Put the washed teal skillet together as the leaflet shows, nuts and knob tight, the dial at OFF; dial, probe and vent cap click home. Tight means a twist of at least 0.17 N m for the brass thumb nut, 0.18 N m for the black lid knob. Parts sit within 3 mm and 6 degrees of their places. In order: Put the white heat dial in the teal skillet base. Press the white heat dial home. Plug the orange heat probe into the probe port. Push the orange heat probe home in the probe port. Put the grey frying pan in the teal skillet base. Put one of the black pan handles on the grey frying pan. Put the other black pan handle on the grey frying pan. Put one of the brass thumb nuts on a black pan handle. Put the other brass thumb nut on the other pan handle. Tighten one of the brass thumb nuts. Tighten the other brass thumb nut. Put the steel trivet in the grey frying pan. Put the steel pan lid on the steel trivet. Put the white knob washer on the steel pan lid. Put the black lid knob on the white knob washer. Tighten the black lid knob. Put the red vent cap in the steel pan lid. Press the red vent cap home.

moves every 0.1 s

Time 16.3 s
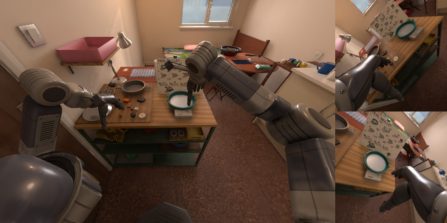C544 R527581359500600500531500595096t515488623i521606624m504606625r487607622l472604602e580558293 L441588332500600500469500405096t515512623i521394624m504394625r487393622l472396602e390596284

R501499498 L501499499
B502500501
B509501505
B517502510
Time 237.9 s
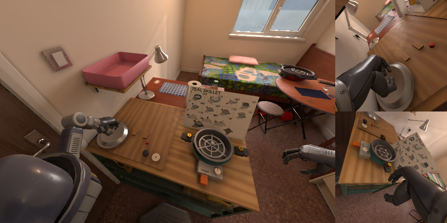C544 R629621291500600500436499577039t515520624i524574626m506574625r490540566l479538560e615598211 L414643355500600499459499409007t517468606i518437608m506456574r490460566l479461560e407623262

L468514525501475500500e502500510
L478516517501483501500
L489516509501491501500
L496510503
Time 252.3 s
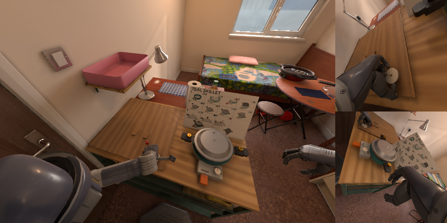C544 R629621291500600501436499577039t515520624i524574626m506574625r490540566l479538560e615598211 L480666322500600500505500400033t515487609i515420610m506457574r490459566l479461559e406620275

hold
Lt501496497i501504497
Li501505497
Lt501495497
Lt501495499i501505500
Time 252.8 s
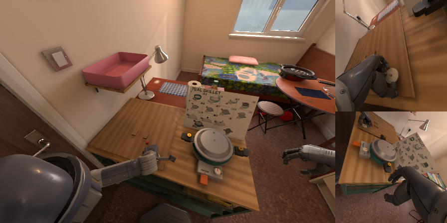C544 R629621291500600500436499577039t515520624i524574626m506574625r490540566l479538560e615598211 L480666322500600500505500400026t516482606i516425607m506457574r490459566l479461559e406620275

Lt501495500i501505500
Li500505500
Lt499500500i500501500
Lt499498499i500504499m500500498r500500498l500499499
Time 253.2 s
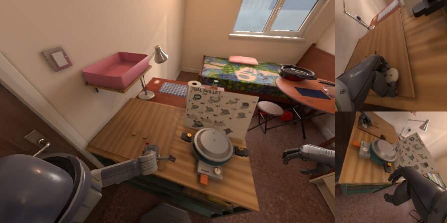C544 R629621292500600501436499577039t515520624i524574626m506574625r490540566l479538560e615598211 L481666322500600500505500400024t516481607i516427608m506457574r490459566l479461559e406620275

Lt500495498i501505498m500500497r500500497l501500497
L499496499m500500497
L499491499t500494499i501506498m500500497r500500497l501499497
L499488500501500500500m500500497r500500497l501500497
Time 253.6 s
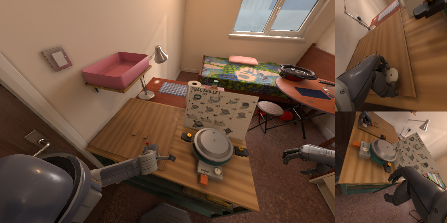C544 R629621291500600500436499577039t515520624i524574626m506574625r490540566l479538560e615598211 L480663322500600500505500400024t516481607i517427608m506456570r490459562l479461556e406620275

L502487501501501500500m500500497l500500498
L512486503500504500500m500500497r500500497l500500498
L523486505500508500500
L535485508500512500500m500500497r500499497l500499498
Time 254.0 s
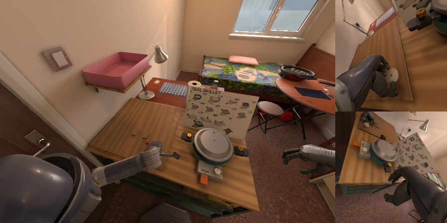C544 R629621292500600501436499577039t515520624i524574626m506574625r490540566l479538560e616598211 L486658324500600500499500400024t516481607i517427608m506456567r490460559l479460553e411623277

L543482511500515500500
L547481511500516500500t501494498m500500497e539510524
L547481511501516499500m500499498r499499498l500499499e535500533
L548480512501517499500e532492541
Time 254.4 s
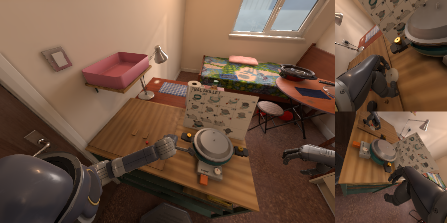C544 R629622291500600500436499577039t515520624i524574626m506574625r490540566l479538560e615598211 L508649329499600500473500404024t517481607i517427608m506456564r490458557l479459552e427627288

L548479512501517499500e531484544
L549479512501517499500e531479543
L549479513501517499500e531476539
L548479512500517499500e532474535
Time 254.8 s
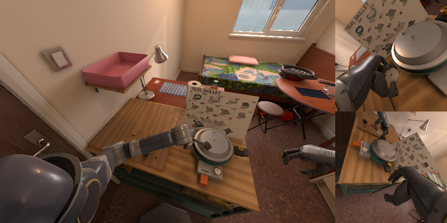C544 R629621291500600500436499577039t515520624i524574626m506574625r490540566l479538560e615598211 L527642333499600500452500412025t517481607i517426608m506455564r490458556l478459551e441619306

L548478512500516499500e532473531
L548478512501516499500e533473526
L546480512501516498500e532474520
L539489511501514498500e526480513
